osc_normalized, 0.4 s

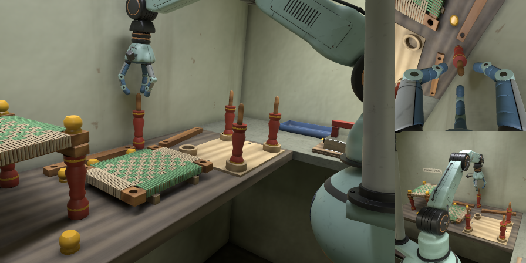R 631 137 196, 7 0 -100, 99 14 7, 56, tips 0 -36 146, 31 18 147, -31 18 147. Base. Camera -198 674 322, 69 -68 -25, -69 -72 5

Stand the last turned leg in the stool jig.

[0.004, 0.008, -0.297, 0.000, 0.000, 0.000, 0.21, 0.000, 0.000, 0.000, 0.000, 0.000, 0.000, 0.000, 0.000, 0.000, 0.000, 0.000, 0.000]
